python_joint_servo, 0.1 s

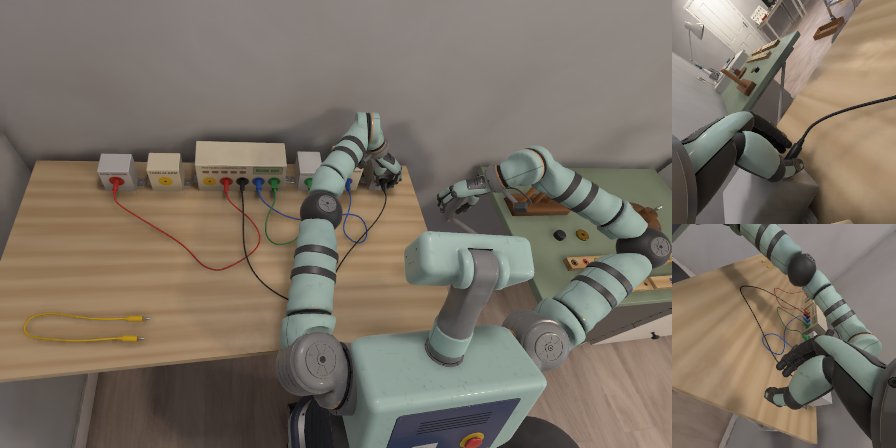R joints 146 90 -99 115 -64 71 133, 487 -164 963, 0 1 -100, 24 97 1, 26, tips 13 20 104, 18 59 105, 4 59 105. L joints 121 22 -82 32 -73 95 81, 663 -60 848, 0 0 -100, 25 97 0, 21, tips 16 -24 104, 16 -57 105, 4 -58 105. Torso joints 66. Base. Camera 2 339 1653, 53 -24 -81, -15 -97 19
right.servo_j([2.552, 1.579, -1.731, 2.012, -1.125, 1.239, 2.321])
right.gripper.move(0.026)
right.move_thumb(0.013, 0.020, 0.104)
right.move_index(0.018, 0.059, 0.105)
right.move_middle(0.004, 0.059, 0.105)
left.servo_j([2.120, 0.378, -1.435, 0.559, -1.279, 1.654, 1.415])
left.gripper.move(0.021)
left.move_thumb(0.016, -0.024, 0.104)
left.move_index(0.016, -0.057, 0.105)
left.move_middle(0.004, -0.058, 0.105)
torso.move(0.066)
base.move(0.000, 0.000, 0.000)

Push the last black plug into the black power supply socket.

right.servo_j([2.552, 1.578, -1.732, 2.012, -1.126, 1.238, 2.322])
right.gripper.move(0.027)
right.move_thumb(0.013, 0.019, 0.104)
left.servo_j([2.107, 0.444, -1.420, 0.692, -1.279, 1.556, 1.561])
left.gripper.move(0.024)
left.move_thumb(0.009, -0.019, 0.104)
left.move_index(0.018, -0.056, 0.105)
left.move_middle(0.003, -0.056, 0.105)
